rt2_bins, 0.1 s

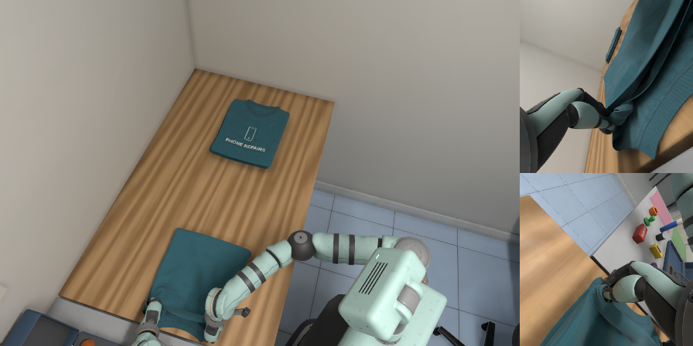R 434 220 834, 21 -27 -94, -24 92 -32, 0, tips 15 43 104, 18 54 105, 4 45 106. L 634 299 835, 48 -9 -87, -45 82 -34, 0, tips 11 -36 105, 18 -44 106, 3 -43 107. Base. Camera 234 340 2061, 31 -46 -83, -78 -62 5

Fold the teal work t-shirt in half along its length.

0 128 128 128 128 128 128 250 127 116 131 128 133 130 128 134 130 128 128 128 128 128 128 236 128 137 129 128 121 128 128 121 129 128 128 128
